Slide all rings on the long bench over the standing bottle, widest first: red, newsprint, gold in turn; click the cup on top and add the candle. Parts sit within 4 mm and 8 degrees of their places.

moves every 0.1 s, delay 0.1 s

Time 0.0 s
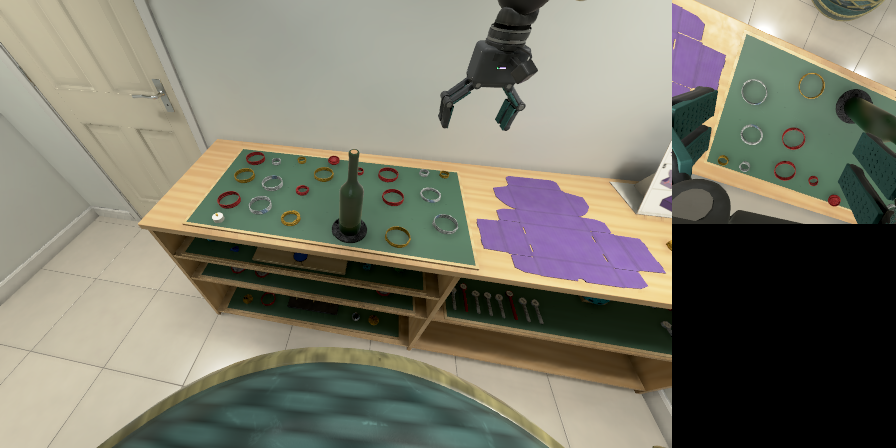C548 R574572385500600500400500509112e629485283

hold
B500500502
B500500507
R499500500 B500500513
B500500520
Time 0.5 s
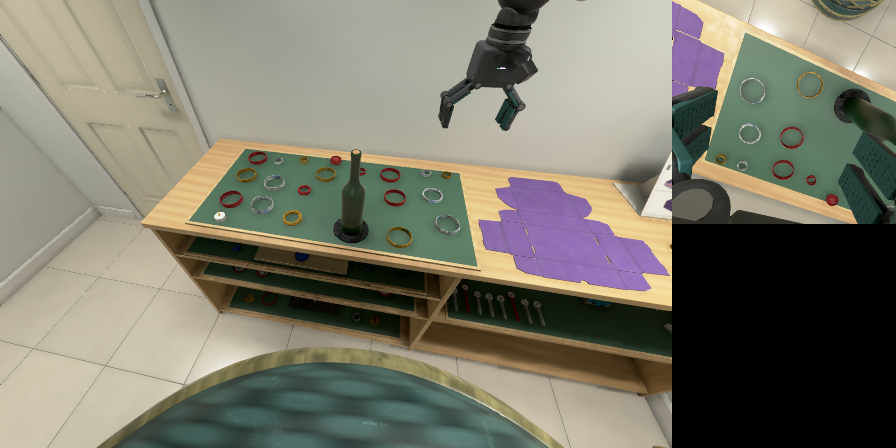C548 R574572385500600500400500509112e630485282

B500500527
B500500534
R498499501 B500500540
B500500546
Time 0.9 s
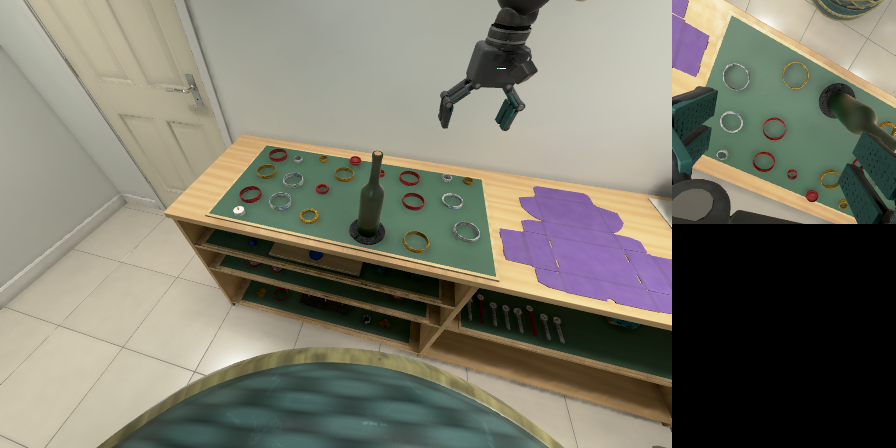C548 R573572385500600500400500509112e629485283

B500500552
B500500557
R499500500 B500500562
B500500566
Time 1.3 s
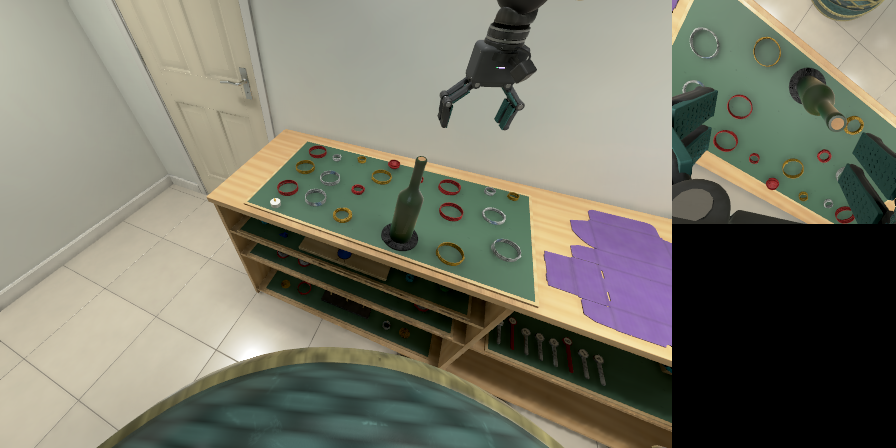C548 R573572385500600499400500509112e629485283

R498500500 B500500571
B500500574
B500500577
B500500580
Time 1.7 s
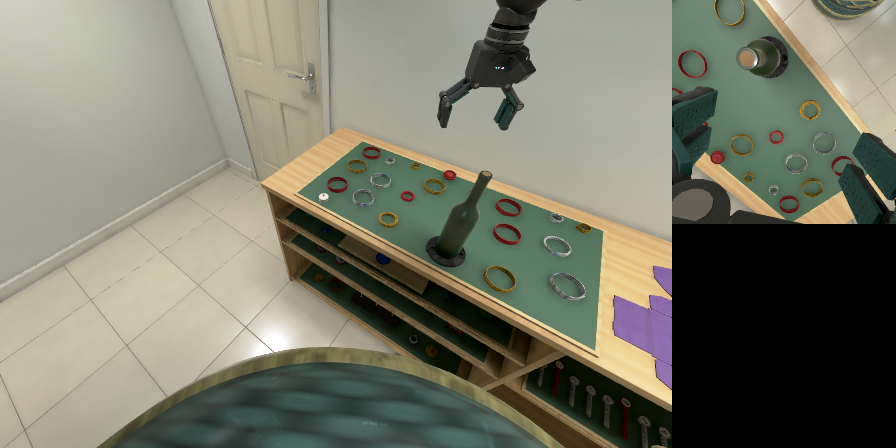C548 R573572385500600499400500509112e629485283

B500500582
B500500584
B500500585
B500500585
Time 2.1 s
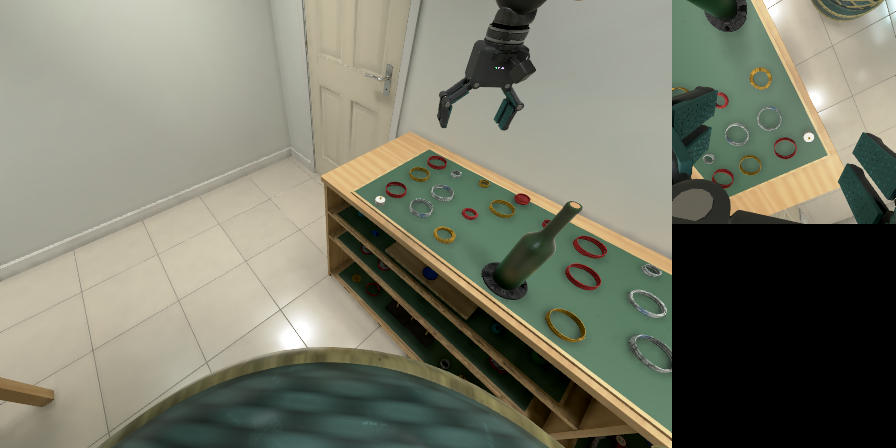C548 R573572385500600499400500509112e629485283

B500500585
B500500584
B500500584
B500500582
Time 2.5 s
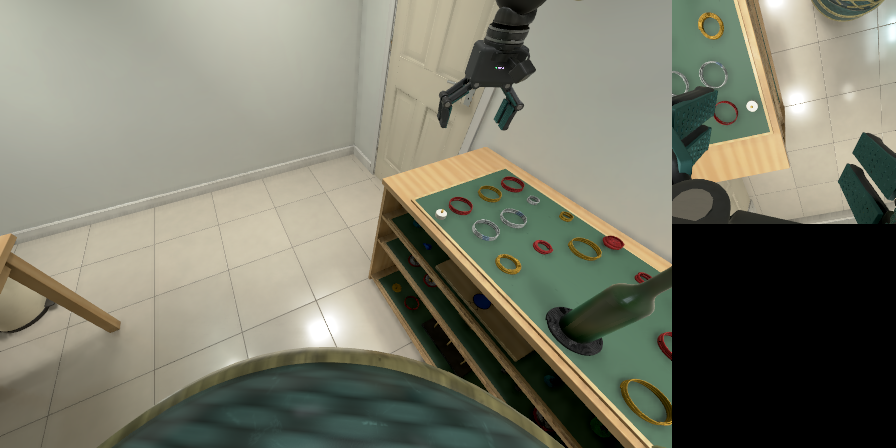C548 R573572385500600499400500509112e629485283

B500500580
B500500577
B500500573
B500500569
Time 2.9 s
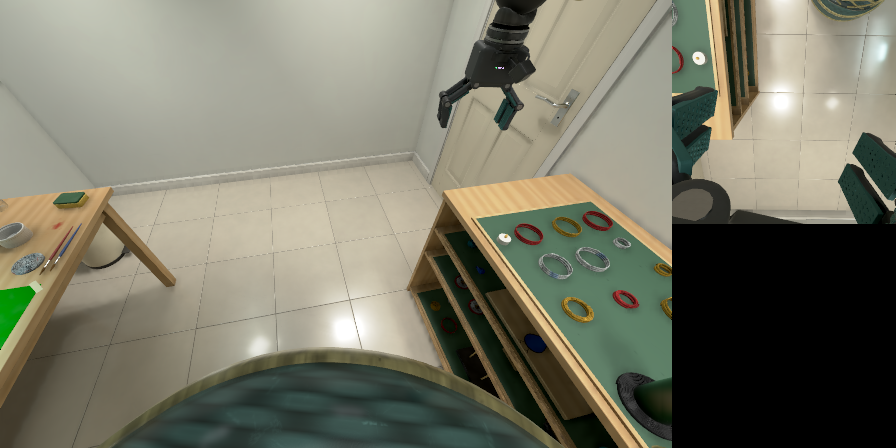C548 R573572385500600499400500509112e631485280

B500500565
B500500561
B500500555
B500500550
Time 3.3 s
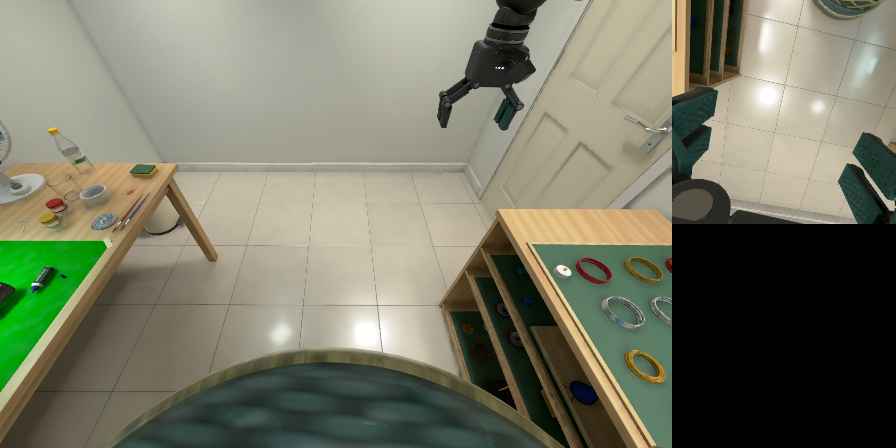C548 R573572385500600499400500509112e630485280

B500500544
R501499499 B500500538
B500500532
B500500526
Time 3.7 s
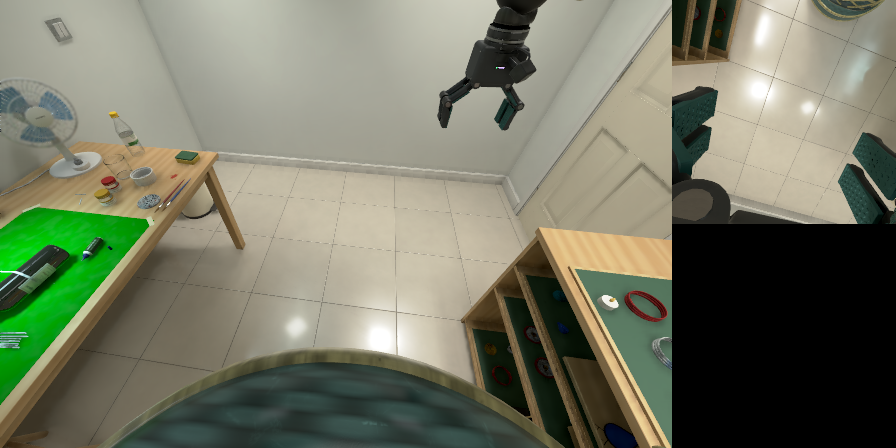C548 R573572385500600499400500509112e629485283

R500500499 B500500519
B500500512
R501500499
hold
